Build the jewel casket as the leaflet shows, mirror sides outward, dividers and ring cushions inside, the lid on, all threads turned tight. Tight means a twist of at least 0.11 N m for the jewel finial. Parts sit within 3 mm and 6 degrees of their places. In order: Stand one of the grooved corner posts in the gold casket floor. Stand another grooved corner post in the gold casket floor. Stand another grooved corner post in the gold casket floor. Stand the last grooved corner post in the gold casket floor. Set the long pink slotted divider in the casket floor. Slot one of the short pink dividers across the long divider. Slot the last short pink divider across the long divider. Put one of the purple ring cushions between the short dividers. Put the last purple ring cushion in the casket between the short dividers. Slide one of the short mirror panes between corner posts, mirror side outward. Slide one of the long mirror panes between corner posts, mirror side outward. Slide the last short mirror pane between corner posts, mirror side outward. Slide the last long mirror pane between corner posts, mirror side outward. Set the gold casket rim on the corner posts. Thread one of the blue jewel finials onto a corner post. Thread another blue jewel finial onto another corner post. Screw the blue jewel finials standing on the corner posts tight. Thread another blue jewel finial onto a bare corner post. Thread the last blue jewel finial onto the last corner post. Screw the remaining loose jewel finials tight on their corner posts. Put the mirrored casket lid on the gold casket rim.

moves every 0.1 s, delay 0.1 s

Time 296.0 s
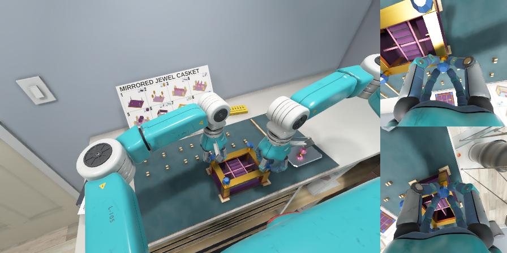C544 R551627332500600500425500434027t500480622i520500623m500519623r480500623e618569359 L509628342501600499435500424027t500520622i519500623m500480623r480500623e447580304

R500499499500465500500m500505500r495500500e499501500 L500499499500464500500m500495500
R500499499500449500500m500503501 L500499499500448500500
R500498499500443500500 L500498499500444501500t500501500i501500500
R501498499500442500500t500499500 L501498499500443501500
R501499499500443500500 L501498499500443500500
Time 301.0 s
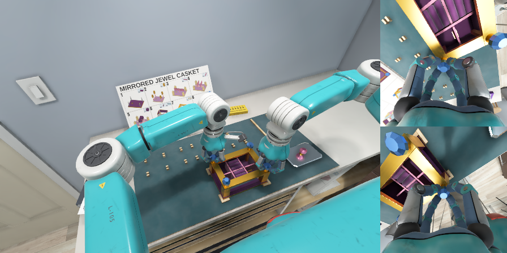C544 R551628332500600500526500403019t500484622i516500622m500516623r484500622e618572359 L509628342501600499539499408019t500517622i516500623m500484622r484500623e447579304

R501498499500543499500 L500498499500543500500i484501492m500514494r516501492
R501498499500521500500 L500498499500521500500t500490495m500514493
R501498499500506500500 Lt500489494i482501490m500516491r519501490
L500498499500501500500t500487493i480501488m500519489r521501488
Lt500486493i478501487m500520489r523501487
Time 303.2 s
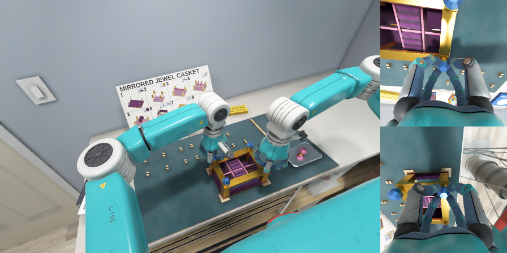C544 R551628332500600501452501412022t500483623i517500623m500518623r482500623e618570359 L508628342501600499466499406023t500518623i518500624m500482623r483500624e447580304

R500498499t500496499i504500499m500503499r497500499 Lt500503500i503500500m500497500r496500500
Rt500494500i506500500m500507500r494500500 Lt500506500i507500499m500493499r492500499
Ri506500501r493500500 Lm500494500r493500500
Rt500496501i505500501r495500501 Li505500500
Lt500502500
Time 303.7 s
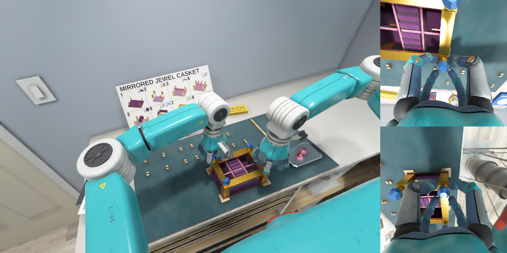C544 R551627332501600501452501412036t500476623i524500623m500525623r475500623e618570359 L508628342501600499465499406036t500525623i525500623m500476623r475500623e447580304

hold
Rt500499500
Lm500499500
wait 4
R501494499 L501494499
R501486499 L500487498
R508479504500496500500t500499500i501500500m500501500r499500500 L494482496
R519475511500492500500 L484481492
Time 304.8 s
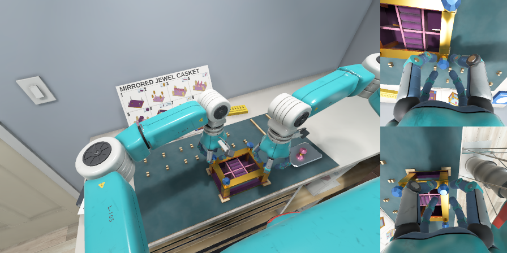C544 R552623333501600501454501411038t500474623i526500623m500526623r474500623e619567358 L507624342501600499465499406038t500525623i526500623m500474623r474500623e446577304

R533479519500486500500 L471484487
R544488525500481500500i501500500 L460490483501500501500
R549497529499478500500 L455496480
R551502530499476500500 L455499480
R550507529500474500500 L462503484500500500500
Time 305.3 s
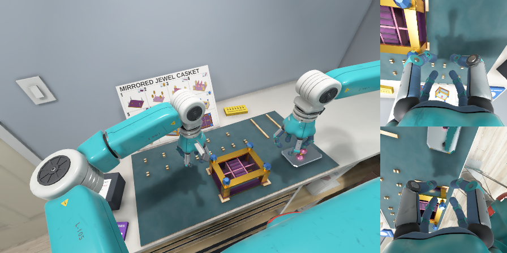C544 R575618346500600499487499401040t500473623i527500623m500526623r474500623e647567350 L487620334500600500465500406038t500525623i526500623m500474623r474500623e428576291

R549513528501474500500 L473507489
R544522526500476500500e537505475 L485507493
R538533522500479499500e527506480
R527536515501483500500
R514531507501488500500
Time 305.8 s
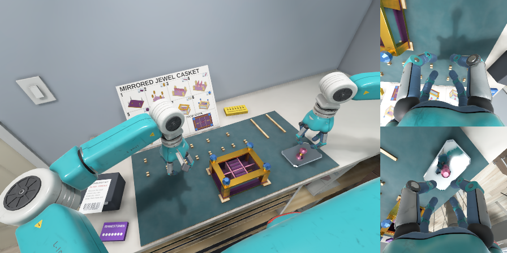C544 R597632358500600499528499404040t500473623i527500623m500526623r474500623e666571338 L479623331500600500465500406038t500525623i526500623m500474623r474500623e423577285

R505521502500494500500
R501509500500498500500
hold
hold
R499505499501500500500
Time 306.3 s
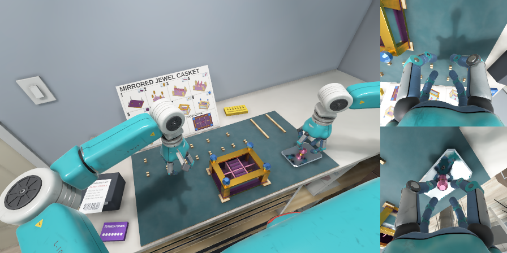C544 R598638359500600499533499406040t500473623i527500623m500526623r474500623e666573337 L479623331500600500465500406038t500525623i526500623m500474623r474500623e423577286

R498512499t500504500i496500500m500495500r505500500
R499515499i495500500m500494500
R500513500501500500500t500504500i495500500r506500500
R500508499t500505500i495500500m500494500r506500500
Ri495500500m500494500r506500500
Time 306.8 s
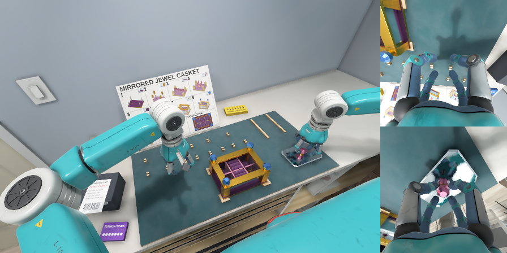C544 R598645359501600501533500406029t500478623i522500623m500521624r479500623e666576339 L479623331500600500465500406038t500525623i526500623m500474623r474500623e423577286

Rt500504500i495500500m500494500r506500500
Rt500501500i494500500m500494500r506500500
Ri498500499m500497499r503500499
Rt500509496i487500494m500486493r514500493
Rt500518491i476500485m500475484r525500484
Rt500523486i469500478m500469477r531500477
